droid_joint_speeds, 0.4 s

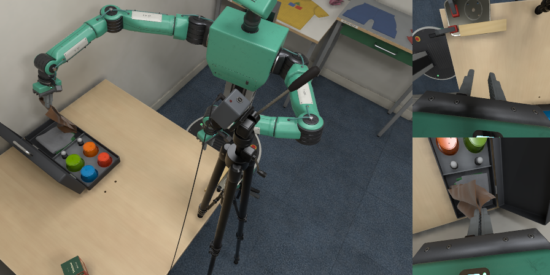R joints 102 64 -111 57 -81 67 -89, 684 -688 258, 29 -5 -96, 94 -15 29, 3. L joints 99 24 -105 109 -85 77 -32, 506 38 226, -1 0 -100, 91 -41 -1, 30. Torso joints 622. Base. Camera 1295 265 1418, -56 -17 -81, -43 90 11

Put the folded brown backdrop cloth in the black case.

[-0.09, -0.11, -0.08, -0.17, 0.14, -0.24, -0.07, 1.00, 0.00, 0.00, 0.00, 0.00, 0.00, 0.00, 0.00, 0.73, 0.000, 0.000, 0.000, 0.000]
